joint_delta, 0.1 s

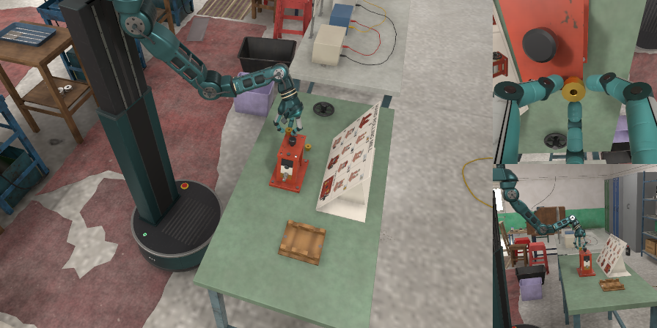R joints -28 32 78 -30 -82 -134, 569 191 207, -1 0 -100, -93 37 1, 32, tips 0 -25 152, 21 12 152, -21 12 152. Torso joints 823. Base. Camera 958 -838 1233, -33 57 -75, 88 48 -2

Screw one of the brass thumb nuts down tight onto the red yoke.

R529466557641578259497t500504501i497498501m502499501 B500500500
